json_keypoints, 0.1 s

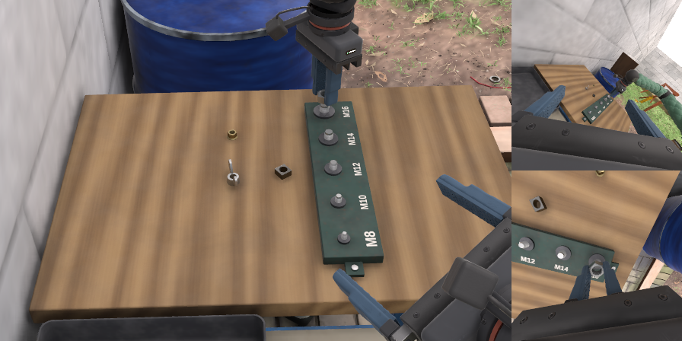R 618 -474 909, 0 0 -100, 29 -96 0, 23. L 726 31 1135, 26 -94 -23, -86 -33 40, 110. Camera 931 389 1575, -16 -72 -68, -97 24 -1
{"right": {"points": [617.7, -474.3, 1028.5, 611.6, -453.5, 908.5, 623.9, -494.9, 908.5]}, "left": {"points": [694.4, 143.9, 1161.8, 670.1, 9.6, 1160.3, 781.4, 53.0, 1109.0]}}

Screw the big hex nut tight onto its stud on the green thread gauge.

{"right": {"points": [617.4, -474.3, 1027.9, 614.4, -464.2, 907.9, 620.5, -484.2, 907.9]}, "left": {"points": [694.2, 144.2, 1161.7, 670.0, 9.9, 1160.3, 781.3, 53.3, 1109.0]}}
